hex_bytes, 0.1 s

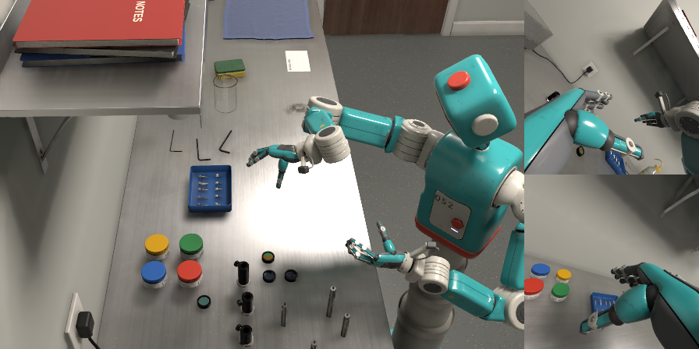R 15 872 917, -49 85 -18, -79 -35 50, 63, tips 10 -8 81, 14 69 82, 3 70 83, -8 70 80, -19 69 68. L 219 906 782, -55 -41 73, 80 0 60, 63, tips 10 8 81, 14 -69 82, 3 -70 83, -8 -70 80, -19 -69 68. Camera 1114, 1 69 72, 100 -1 0

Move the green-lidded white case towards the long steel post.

7D37D286B8008008000008008008008008008008008008008008008008008008007968017D1800800800000800800800800800800800800800800800800800800800
